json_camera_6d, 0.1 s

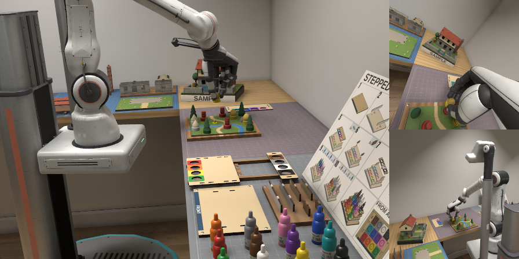R 81 -133 1594, 6 95 32, 45 -31 84, 15, tips 21 45 176, 34 81 178, 8 82 177, -14 59 81, -31 59 73. Base. Camera 464, -5 -95 -30
{"arm": {"position": [0.081, -0.133, 1.594], "rotation": [-0.891, -0.094, 0.443, 0.449, -0.308, 0.839], "gripper": 0.015, "thumb": [0.021, 0.045, 0.176], "index": [0.034, 0.081, 0.178], "middle": [0.008, 0.082, 0.177], "ring": [-0.014, 0.059, 0.081], "little": [-0.031, 0.059, 0.073]}, "base": [0.000, 0.000, 0.000]}

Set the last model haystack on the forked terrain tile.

{"arm": {"position": [0.074, -0.113, 1.541], "rotation": [-0.840, -0.122, 0.529, 0.540, -0.283, 0.793], "gripper": 0.000, "thumb": [0.022, 0.053, 0.174], "index": [0.033, 0.075, 0.176], "middle": [0.009, 0.079, 0.176], "ring": [-0.015, 0.060, 0.080], "little": [-0.031, 0.059, 0.072]}, "base": [0.000, 0.000, 0.000]}
